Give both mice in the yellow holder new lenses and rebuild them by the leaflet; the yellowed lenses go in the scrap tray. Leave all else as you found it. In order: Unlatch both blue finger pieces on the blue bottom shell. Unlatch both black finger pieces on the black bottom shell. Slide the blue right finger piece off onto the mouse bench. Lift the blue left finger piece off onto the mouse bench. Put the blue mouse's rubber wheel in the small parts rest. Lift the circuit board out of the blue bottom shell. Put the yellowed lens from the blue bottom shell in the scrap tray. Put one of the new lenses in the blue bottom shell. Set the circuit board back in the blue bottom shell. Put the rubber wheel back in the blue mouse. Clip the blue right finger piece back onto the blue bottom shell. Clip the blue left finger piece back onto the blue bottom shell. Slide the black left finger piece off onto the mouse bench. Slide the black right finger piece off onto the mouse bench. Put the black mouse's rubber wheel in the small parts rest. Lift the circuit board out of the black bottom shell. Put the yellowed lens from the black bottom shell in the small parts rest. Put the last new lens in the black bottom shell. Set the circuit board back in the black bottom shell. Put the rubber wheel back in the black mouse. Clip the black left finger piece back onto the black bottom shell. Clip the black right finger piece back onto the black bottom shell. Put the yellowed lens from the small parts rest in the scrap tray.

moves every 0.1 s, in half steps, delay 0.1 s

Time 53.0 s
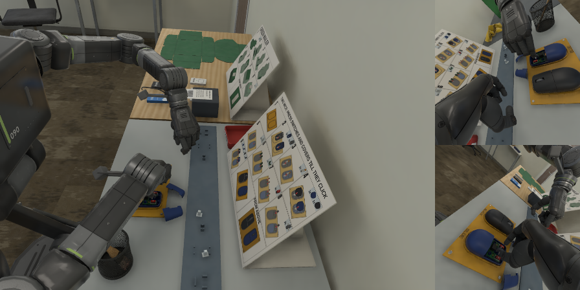C540 R466658385500600507498493600005t515532624i516561625m506544574r490540566l478539560e436615287 L483653425500600500457500590013t518473607i517433608m506457574r490460566l478461559e427608509

L500496509
L498498501500502500500
hold
hold
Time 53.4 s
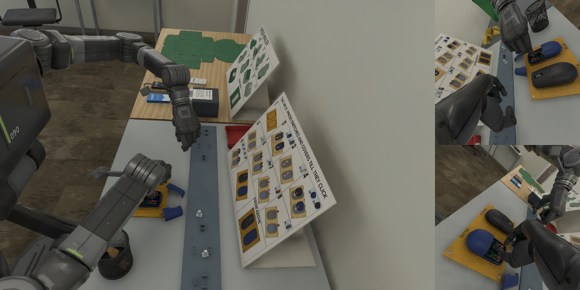C540 R466658385500600507498493600005t515532624i516561625m506544574r490540566l478539560e436615287 L483652427500600500461500592013t518473607i517433608m506457574r490460566l478461559e426608509

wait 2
R499498498
Le502492499
L497500499
L497498499
hold
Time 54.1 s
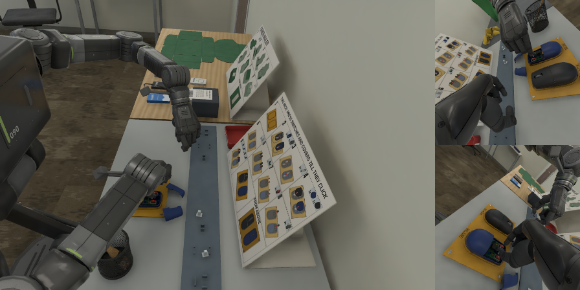C540 R466658384500600507498493600005t515532624i516561625m506544574r490540566l478539560e436615287 L483652427500600500461500592013t518473607i517433608m506457574r490460566l478461559e426607509

hold
R499506498
R499512498499502498500
R499518498497502499500
R499514498
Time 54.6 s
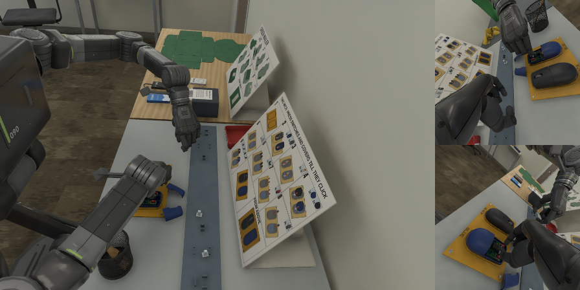C540 R466660384500600506498494600005t515532624i516561625m506544574r490540566l478539560e436615287 L483652427500600500461500592013t518473607i517433608m506457574r490460566l478461559e426607510

R497508499
R497502499
hold
hold
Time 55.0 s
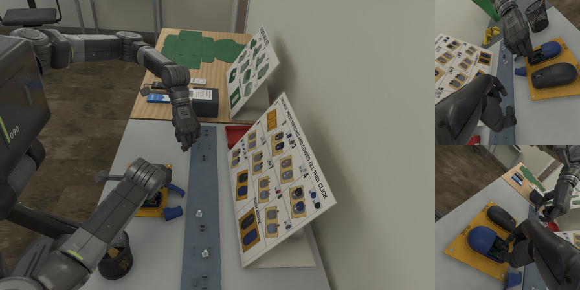C540 R466662384500600506499494600005t515532624i516561625m506544574r490540566l478539560e436616288 L483652427500600500461500592013t518473607i517433608m506457574r490460566l478461559e426607510

Rt500503500i500498500
Rt500505500i500496500
Rt500505500
Rt500501500i500499500
Rt501505498i501495498m500500498r500500498l501500498
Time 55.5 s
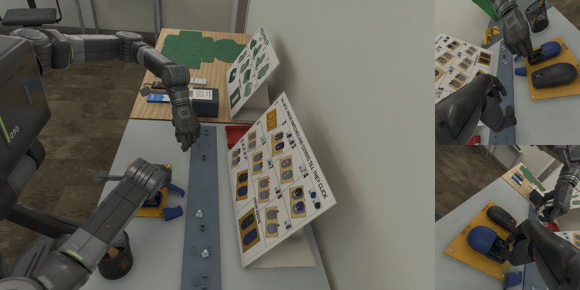C540 R466662384500600506499494600000t515536624i516558625m506544574r490540566l478539560e436616288 L483652427500600500461500592013t518473607i517433608m506457574r490460566l478461559e426607510

Rm500500497r500500497
Rt501505499i501495499m500500497r500500497l501500497
Rt500504499m500500497r500500497
Rm500500497r500500497l500500498
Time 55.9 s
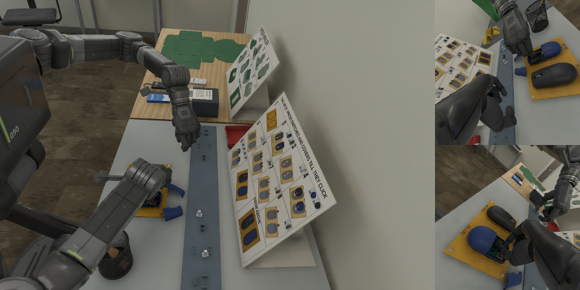C540 R466662384500600506499494600000t515538624i516557625m506544571r490540563l479539557e436616288 L483652427500600500461500592013t518473607i517433608m506457574r490460566l478461559e426607510

R497494499m500500497r500500497l500500498
R497488499
R500482500m500500497r500501498l500501498
R500478500
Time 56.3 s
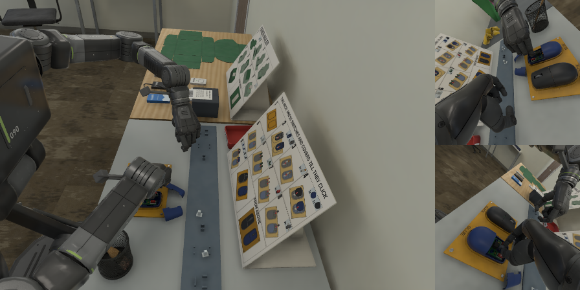C540 R466660384500600506499494600000t515538624i516556625m506544568r490540560l479540554e436615287 L483652427500600500461500592013t518473607i517433608m506457574r490460566l478461559e426607510

R497474499
R501472497
R519482488
R541492474
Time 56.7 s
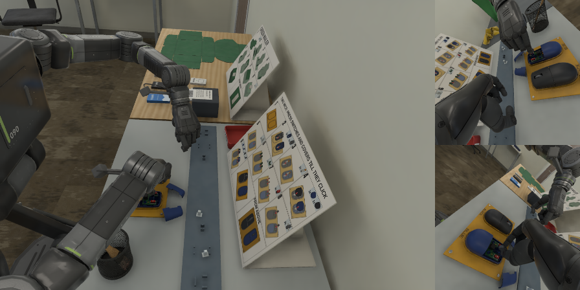C540 R466656384500600506498494600000t515538624i516556625m506544566r490541559l478540554e436614287 L483652427500600500461500592013t518473607i517433608m506457574r490460566l478461559e426607510

R565502459
R580504451
R590504444
R590502444
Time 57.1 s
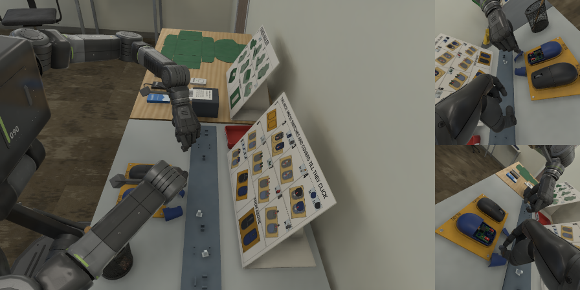C540 R482657374500600506499494600000t515538624i516556625m506544566r490541559l478540554e437613288 L483652427500600500461500592013t518473607i517433608m506457574r490460566l478461559e426607510

R590502444
R588504447e523492526
R573506455500498500500e523492526
R554508465
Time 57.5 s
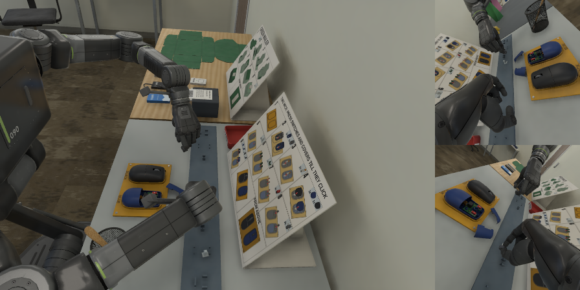C540 R498657365499600506498494600000t515538624i516556625m506544566r490541559l478540554e440613291 L483652427500600500461500592013t518473607i517433608m506457574r490460566l478461559e426607510

R528506481
hold
hold
hold
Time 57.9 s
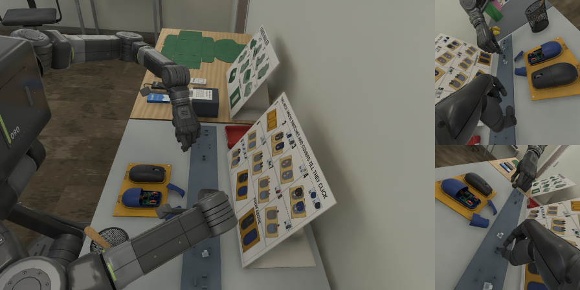C540 R503659362499600506498494600000t515538624i516556625m506544566r490541559l478540554e442612294 L483652427500600500461500592013t518473607i517433608m506457574r490460566l478461559e426607510

R498508501499502498500
R501518502
R500524500
R498520501501500497500
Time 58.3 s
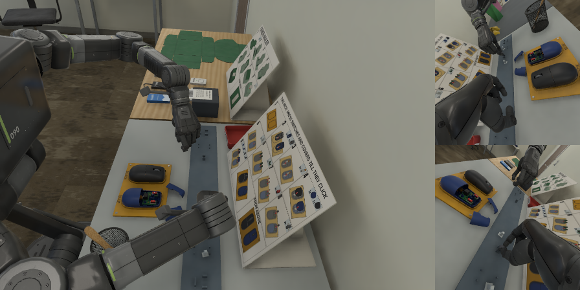C540 R504661362500600506498494600000t515538624i516556625m506544566r490541559l478540554e442613294 L483652427500600500461500592013t518473607i517433608m506457574r490460566l478461559e426607510

R497512499
hold
hold
Rt501503500r500501500
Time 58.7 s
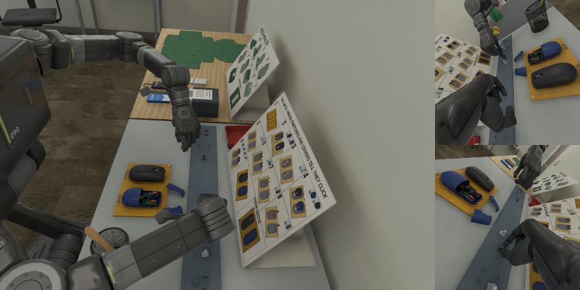C540 R503664362501600506498494600000t515538624i516556625m506544566r490541559l478540554e442615295 L483652427500600500461500592013t518473607i517433608m506457574r490460566l478461559e426607510

Rt500501500i500499500r500501500
Rt500499500i500501500r500499500
Ri500502500r500499500
Rt500498500i500502500
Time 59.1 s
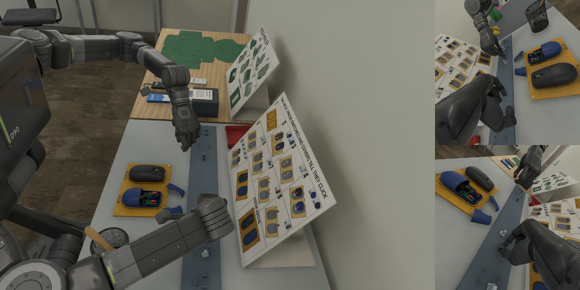C540 R503664362501600506498494600000t515537624i516557625m506544566r490541559l479540554e442615295 L483652427500600500461500592013t518473607i517433608m506457574r490460566l478461559e426607510

Rt500497500i500503500
R498498501m500500501r500500501l500500501
Rt500497500i499503500m500499503r500500503l500500502
R498494501m500498504r500500504l500500503
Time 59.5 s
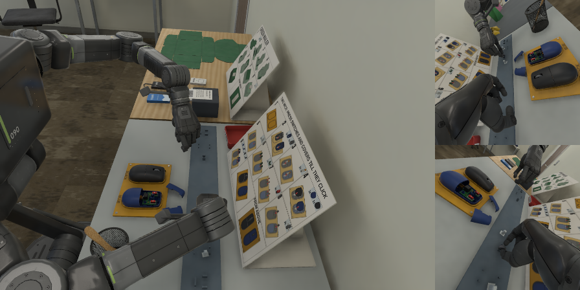C540 R504664362501600506498494600003t515534624i516560625m506544567r490541560l478540554e442615295 L483652427500600500461500592013t518473607i517433608m506457574r490460566l478461559e426607510

R497482499m500498504r500500504l500500503
R497468499t500499500m500500502
R497472499m500500502r500500502l500500502
R498486501r500500502
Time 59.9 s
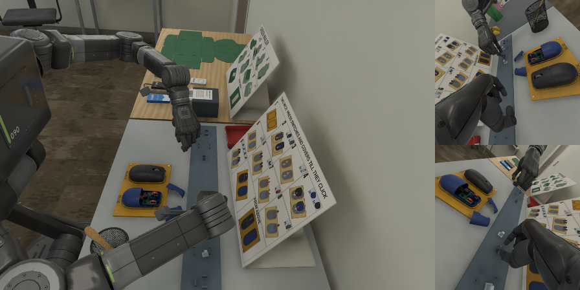C540 R503660362501600506498494600004t515532624i516562625m506542571r490540564l478540557e442614294 L483652427500600500461500592013t518473607i517433608m506457574r490460566l478461559e426607510

Rm500500502
R500498500m500501502l501499501
hold
R485498506t500497500i499503500
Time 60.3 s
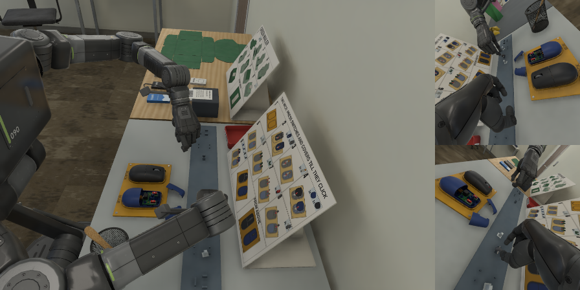C540 R504659362501600506498494600005t515532624i516562625m507542573r490540566l479540559e442613294 L483652427500600500461500592013t518473607i517433608m506457574r490460566l478461559e426607510

R463496520498500501500m500501501
R436496533e483498475
R413494546i500501500
R399494553497500499500
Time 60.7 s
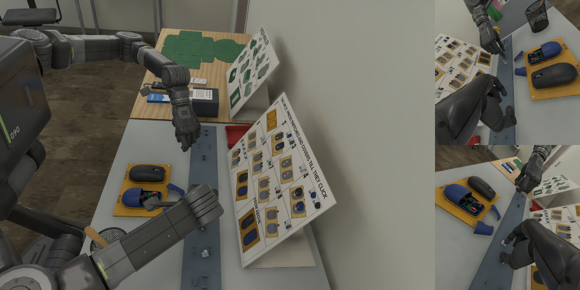C540 R495659367501600505498495600009t515529624i515564625m507544574r490540566l479539559e440613292 L483652427500600500461500592013t518473607i517433608m506457574r490460566l478461559e426607510

R394494556
R394494556498500501500
R395494555498500501500
R404498550e500498500
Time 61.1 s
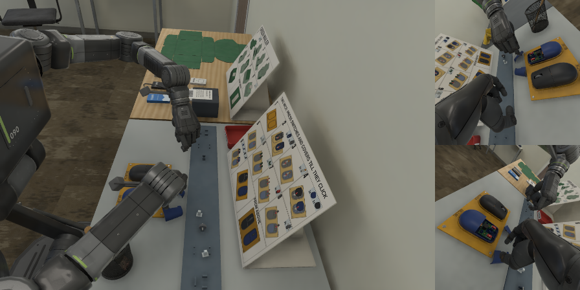C540 R475658377501600503498497600009t515529624i515564625m507544574r490540566l479539559e436614287 L483652427500600500461500592013t518473607i517433608m506457574r490460566l478461559e426607510

R422504541498500501500
R450506526
R475502513
R492500502
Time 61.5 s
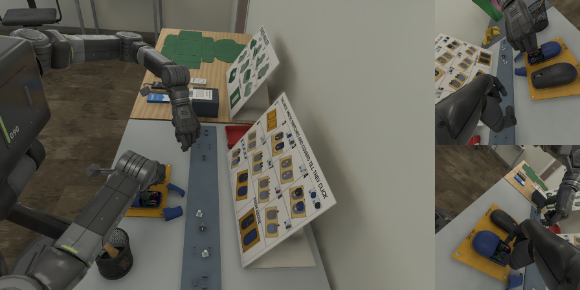C540 R461659384501600502499498600010t515529624i515564625m507544574r490540566l479539559e436614287 L483652427500600500461500592013t518473607i517433608m506457574r490460566l478461559e426607510

L499498498
hold
hold
R499504498
R499512498
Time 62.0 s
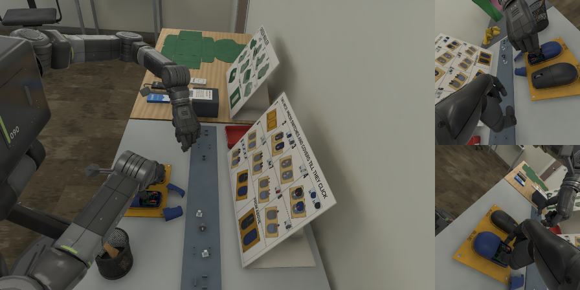C540 R461659385501600502498498600010t515529624i515564625m507544574r490540566l479539559e436614287 L483652427500600500461500592013t518473607i517433608m506457574r490460566l478461559e426607509

R499518498501498502500
R499518498
hold
R497502499
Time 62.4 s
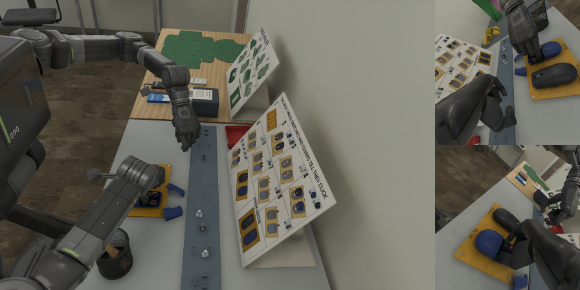C540 R461663384500600502498498600010t515529624i515564625m507544574r490540566l479539559e436616287 L483652427500600500461500592013t518473607i517433608m506457574r490460566l478461559e426607509

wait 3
Rt500504500i500495500
hold
Ri500495500
Rt500503500i500496500
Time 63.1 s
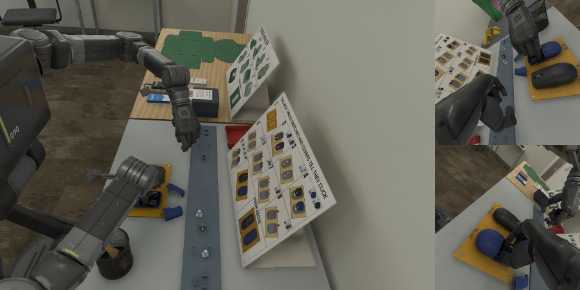C540 R461663384500600502498498600005t515532624i515561626m507544574r490540566l479539559e436616287 L483652427500600500461500592013t518473607i517433608m506457574r490460566l478461559e426607509

Rt500503500
Rt500499500i500499499
Rt501503499i501495498m500500499r500500499
Rt501508498i502491497m500500497r500500497l500500498
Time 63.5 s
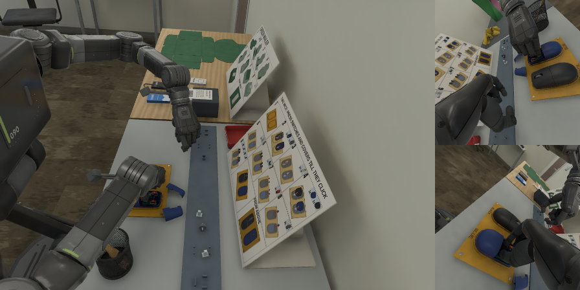C540 R461663384500600502498498600003t515533624i516559626m507544574r490540566l479539559e436616287 L483652427500600500461500592013t518473607i517433608m506457574r490460566l478461559e426607509

Rt501509497
Rm500500497r500500497l501500497
Ri501492498m500500497r500500497
Rm500500497l501501498
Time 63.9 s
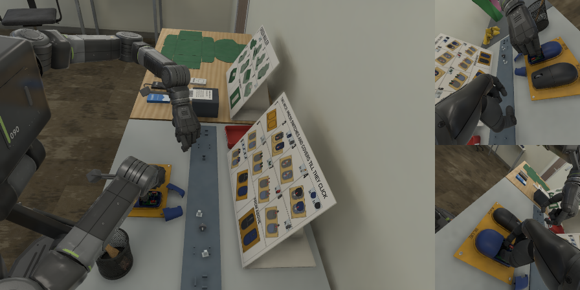C540 R461663384500600502498498600001t515534624i517557625m507544571r491540563l479539557e436616287 L483652427500600500461500592013t518473607i517433608m506457574r490460566l478461559e426607509

Ri501491497m500500497r500500497l500500498
hold
R497494499m500500497r499500497l500500498
R497488499
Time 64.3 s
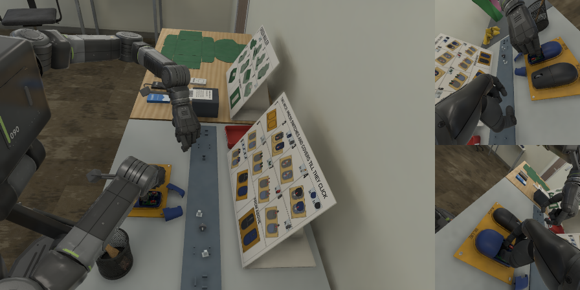C540 R461663384500600502498498600001t515534624i516557625m507544568r491540560l479539554e436616287 L483652427500600500461500592013t518473607i517433608m506457574r490460566l478461559e426607509

R499480498m500500497r500501498l500501498
R499474498
R500470500m500501498r500501499
R501470497500502500500m500501498r499501499l500501499
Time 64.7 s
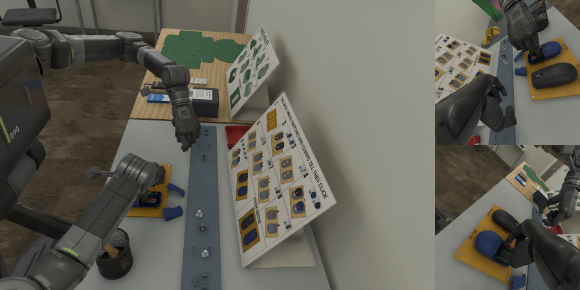C540 R461660384500600502498498600001t515534624i516557625m507544565r490541557l479540552e436615287 L483652427500600500461500592013t518473607i517433608m506457574r490460566l478461559e426607509

R511476483498506501500
R523484463498512501500
R539490441498520501500i501492497r500502499
R551490426500524500500
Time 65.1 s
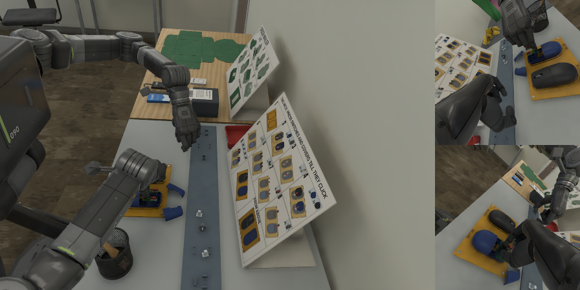C540 R463655381500600502502498600002t515534624i516557625m507545563r490542557l478541551e435612285 L483652427500600500461500592013t518473607i517433608m506457574r490460566l478461559e426607509

R558490417499528498500
R557490416497528499500
R557488418497528499500e473478469
R554488422498526501500e477478474
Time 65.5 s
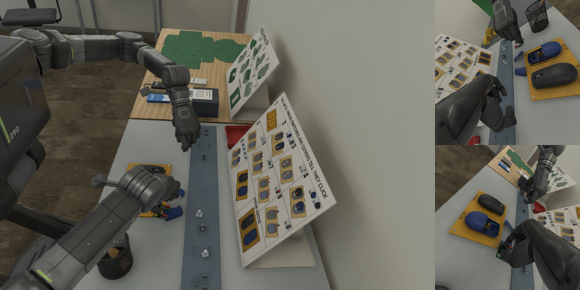C540 R476654364500600501522499598002t515534624i516557625m507545563r490543556l478541551e427609276 L483652426500600500461500592013t518473607i517433608m506457574r490460566l478461559e426607509

R544490437498522501500
R530494455498514501500
R515494476499508498500
hold
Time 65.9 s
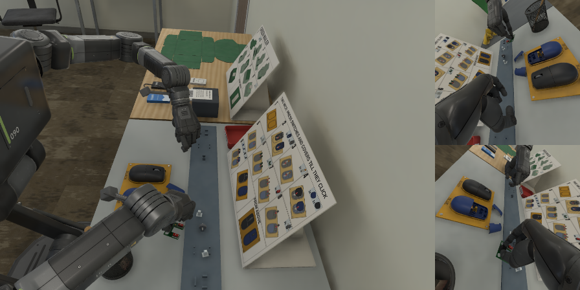C540 R484652353499600500534500594002t515534624i516557625m507545563r490543556l478541551e425607273 L483652426500600500461500592013t518473607i517433608m506457574r490460566l478461559e426607510

R498498501
hold
hold
hold
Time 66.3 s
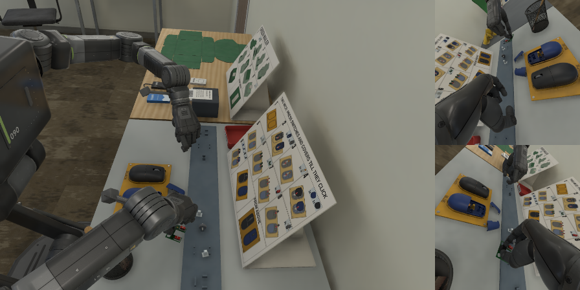C540 R485652352500600500535500594002t515534624i516557625m507545563r490543556l478541551e424606273 L483652427500600500461500592013t518473607i517433608m506457574r490460566l478461559e426607510

L489502483500506500500t500497500i500503500
L478506462500510500500t500498499i501502499
L466510439497516499500t501491496i502508496m500500498r500500498l500500499
L458514425497520499500t500497500i500504500m499500500r500500501l501500500
L454516416497524499500t500496499i500505499m500500499r500500499l501500500
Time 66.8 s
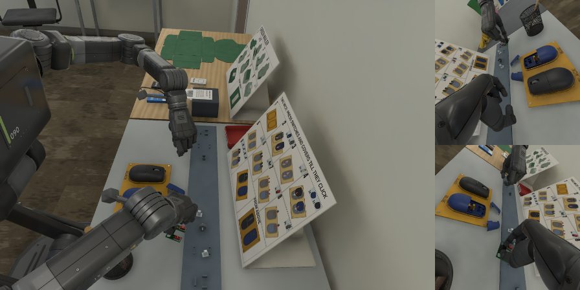C540 R485652352500600500535500594002t515534624i516557625m507545563r490543556l478541551e424606273 L479654418500600499468501595005t518467605i519438606m506457573r490460565l478461559e430610505

L452516412496524500500t499503502i499499502m500500501r500500501l500500501e533518456
L453516414495522498500t500501500i500502500e532516454
L453516414495522498500t501493497i502508497m500500498r500500498l500500498
L452516412496524497500t500500501i500499500m500500501r500500501l501500500
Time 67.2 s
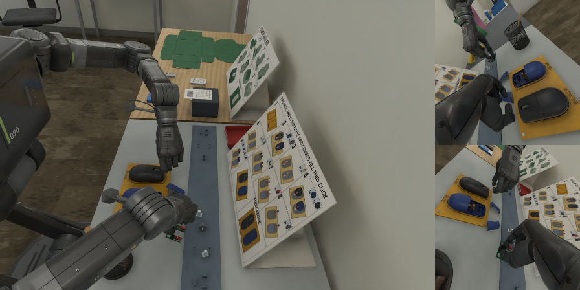C540 R485652352500600500535500594002t515534624i516557625m507545563r490543556l478541551e424606273 L470658401500600496483504599004t518468606i518440607m506457574r490460566l478461559e437613496

L455516418497522499500t500502501r500500501l500500501
L463518434497518499500
L474518455497512499500
Rt502509498i501493498 L486512478497508499500
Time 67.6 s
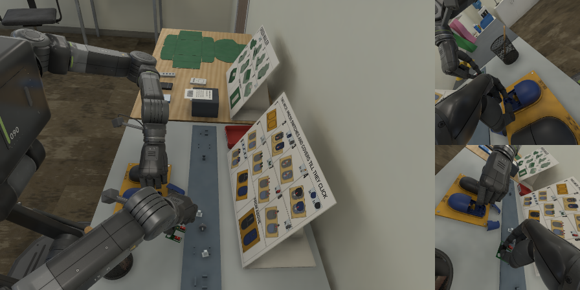C540 R485652351500600500535500594002t515534624i516557625m507545563r490543556l478541551e424606273 L462661385500600495497505600005t518468606i518438607m506457574r490460566l478461560e442618486

hold
L498498501
hold
hold
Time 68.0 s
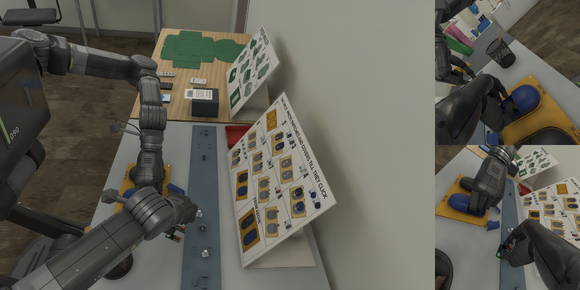C540 R485652352500600500535500594002t516535624i516558626m507545563r490543556l478541551e424606273 L461663383500600494500506600006t518468606i518438607m506457575r490460566l478461560e442618485

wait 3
L497496504
hold
hold
Rt500507498i501491497
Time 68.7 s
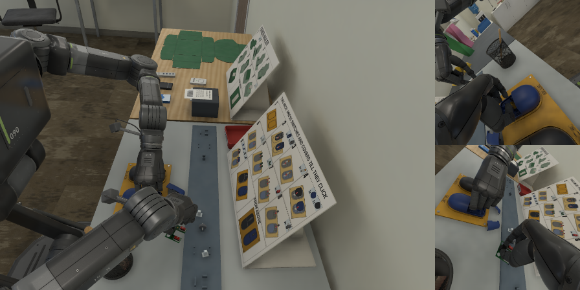C540 R485652352500600500535500594001t516535624i516558626m507545563r490543556l478541551e424606273 L461662384500600494500506600006t518468606i518438607m506457575r490460566l478461560e442618485

hold
L499504503500498500500
L501514502
L499522503
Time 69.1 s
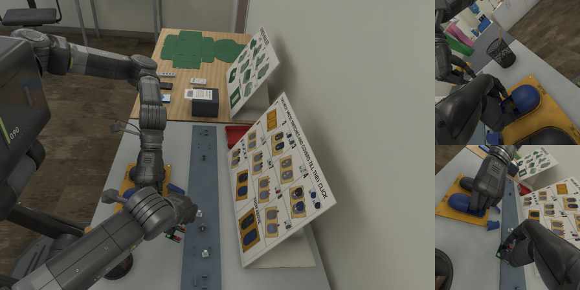C540 R485652351500600500535500594002t516535624i516557625m507545563r490543556l478541551e424606273 L461663384500600494499506600006t518468606i518438607m506457575r490460566l478461560e442618485

L498524501498498501500
L498518501
L501508502500498500500
hold
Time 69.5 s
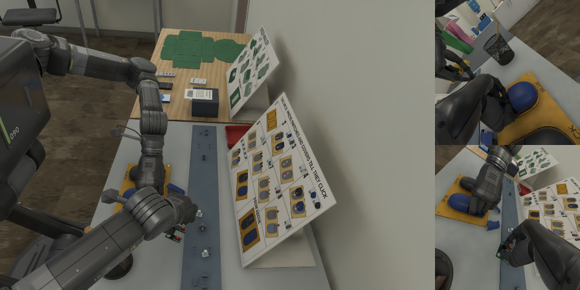C540 R485652352500600500535500594002t516535624i516557625m507545563r490543556l478541551e424606273 L461667384500600493498507600005t518468606i518438607m506457575r490460566l478461560e441621485

L498498501
hold
Lt500498500i500502500
Lt499495500i500504500
Li500504500
Lt500497500i501505500
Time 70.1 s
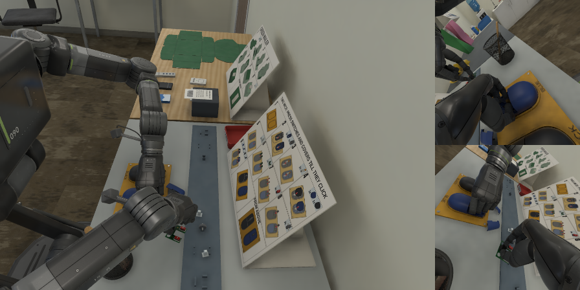C540 R485652352500600500535500594002t516535624i516557625m507545563r490543556l478541551e424606273 L461667384500600494498506600003t518466606i518440607m506457574r490460566l478461560e441621485

Li500505500
Lt500502500i500501500
Lt500501499i500501499m500500499r500500499l501500499
Lt501498498i501503498m500500497r500500497l501500497
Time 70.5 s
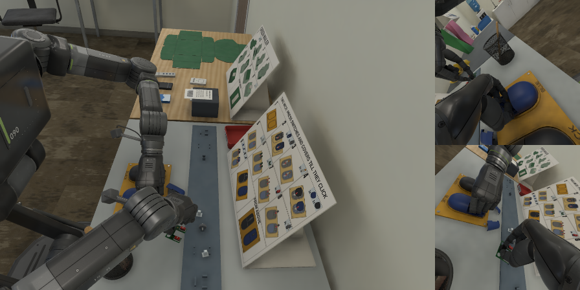C540 R485652352500600500535500594002t516535624i516557625m507545563r490543556l478541551e424606273 L461667384500600494498506600000t517465606i518444608m506457574r490460566l478461560e441621485

Lt501496497i501505497
L498492501t501496498m500500497r500500497l501500497
L498486501t501494498i501505498m500500497r500500497l501500498
L498476501t500494498m500500497r500500497l500500498
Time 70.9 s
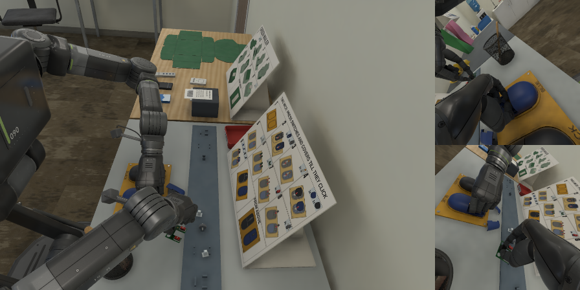C540 R485652352500600500535500594002t516535624i516557625m507545563r490543556l478541551e424606273 L461667384500600494498506600000t518464605i519445607m506457571r490460563l479461556e441620485

L499470507m500500497r500500497l500500498
L506472524500494500500m500500497r500500497l500500498
L511480546500488500500i501506497m500500497l500499498
L519482576500480500500m500500497r500499498l500499498e469478561
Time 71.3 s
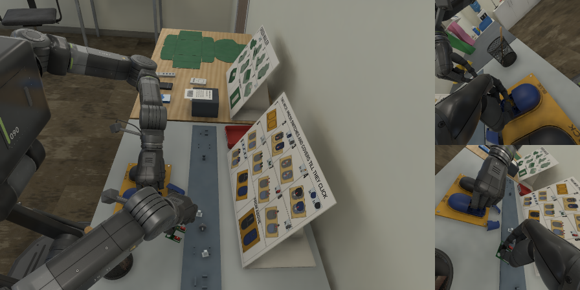C540 R485652351500600500535500594002t516535624i516557625m507545563r490543556l478541551e424606273 L462662385500600494496506600000t517464606i519445608m506457567r490460559l479461554e441619487

L527480594500474500500e459472576
L531476606500472500500m500499498r500499498l500499498
L529476607500472500500
L531476606500472500500
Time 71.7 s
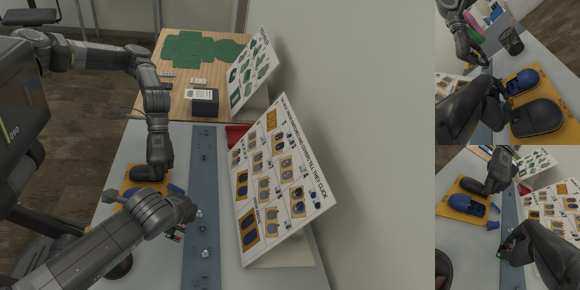C540 R485652352500600500535500594002t516535624i516557625m507545563r490543556l478541551e424606273 L467659402501600494481506598000t517464606i520445608m506456564r491459557l479459552e433614500

L531476606501472502500t501494498m500499499r499498499l500499500
L531476606501470502500
L531476606500470500500
L536478603500470500500
